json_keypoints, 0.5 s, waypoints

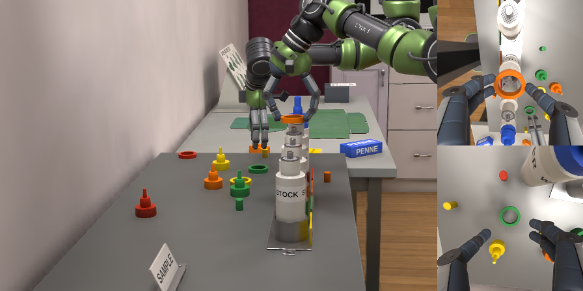R 428 -222 87, 0 1 -100, -25 97 1, 64, tips 0 -41 146, 12 40 147, -12 39 147. L 325 34 205, -3 0 -100, 100 -8 -3, 48, tips 0 33 146, 12 -32 146, -12 -32 147. Base. Camera 273 1463 483, 15 -96 -23, -99 -14 -3
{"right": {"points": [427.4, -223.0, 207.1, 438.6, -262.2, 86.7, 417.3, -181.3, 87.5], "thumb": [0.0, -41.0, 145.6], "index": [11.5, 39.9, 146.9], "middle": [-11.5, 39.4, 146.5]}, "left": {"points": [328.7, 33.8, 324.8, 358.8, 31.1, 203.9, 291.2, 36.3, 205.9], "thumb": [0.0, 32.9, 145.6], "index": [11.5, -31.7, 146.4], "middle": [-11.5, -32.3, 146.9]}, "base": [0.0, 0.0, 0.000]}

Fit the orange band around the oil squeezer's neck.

{"right": {"points": [426.0, -223.7, 158.7, 436.8, -262.2, 38.1, 414.3, -181.7, 39.3], "thumb": [0.0, -41.3, 145.6], "index": [11.5, 40.3, 146.9], "middle": [-11.5, 39.8, 146.6]}, "left": {"points": [327.6, 33.8, 322.7, 350.5, 31.6, 202.0, 297.5, 35.7, 203.5], "thumb": [0.0, 29.5, 145.2], "index": [11.5, -29.5, 146.0], "middle": [-11.5, -29.0, 146.1]}, "base": [0.0, 0.1, 0.000]}
